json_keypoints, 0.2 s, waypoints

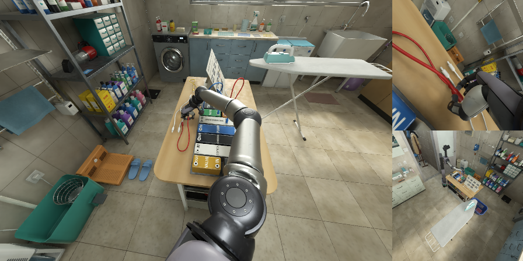R 478 -509 827, -7 -13 -99, 85 51 -12, 2, tips 14 29 90, 16 49 92, 5 38 53, -9 36 47. Base. Head -54 48. Camera 97 -67 1373, 40 -54 -74, -81 -59 0
{"arm": {"points": [485.7, -493.5, 945.4, 468.1, -514.5, 828.0, 486.9, -503.3, 825.3], "thumb": [14.3, 28.7, 89.7], "index": [16.1, 48.8, 91.8], "middle": [5.4, 37.9, 53.3], "ring": [-8.6, 36.2, 47.2]}, "base": [0.0, 0.0, 0.000], "head": [-0.939, 0.836]}

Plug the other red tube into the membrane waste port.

{"arm": {"points": [487.2, -493.1, 975.2, 455.5, -496.0, 859.1, 473.4, -487.8, 855.7], "thumb": [16.7, 45.1, 80.8], "index": [18.5, 32.2, 80.7], "middle": [5.4, 37.9, 53.2], "ring": [-8.5, 35.8, 47.6]}, "base": [-0.1, -0.2, -0.001]}
